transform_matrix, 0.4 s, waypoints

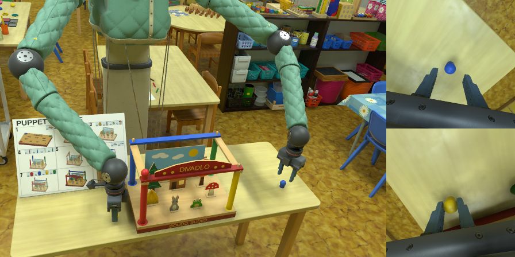R 864 -239 26, 0 0 -100, -98 21 0, 26. L 852 509 67, 0 0 -100, 92 39 0, 50. Camera 1790 -391 1006, -77 35 -53, 35 93 11
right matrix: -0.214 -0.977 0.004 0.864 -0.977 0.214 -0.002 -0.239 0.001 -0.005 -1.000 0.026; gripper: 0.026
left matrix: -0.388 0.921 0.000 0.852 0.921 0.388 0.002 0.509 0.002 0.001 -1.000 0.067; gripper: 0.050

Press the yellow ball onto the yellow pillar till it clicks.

right matrix: -0.214 -0.977 0.005 0.864 -0.977 0.214 -0.001 -0.239 0.000 -0.006 -1.000 0.091; gripper: 0.000
left matrix: -0.388 0.922 0.000 0.852 0.922 0.388 0.002 0.509 0.002 0.001 -1.000 0.067
